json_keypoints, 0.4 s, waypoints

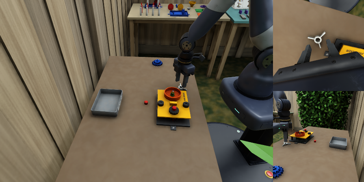R 343 -155 48, 0 0 -100, -28 96 0, 48. Base. Camera 671 557 617, -10 -76 -64, -99 14 -2
{"arm": {"points": [342.8, -154.4, 167.6, 352.3, -187.2, 47.6, 333.1, -121.8, 47.5]}, "base": [0.0, 0.0, 0.000]}

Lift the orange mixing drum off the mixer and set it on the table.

{"arm": {"points": [375.7, -113.1, 218.4, 393.4, -166.3, 98.5, 358.0, -60.4, 98.2]}, "base": [-0.1, -0.1, 0.000]}
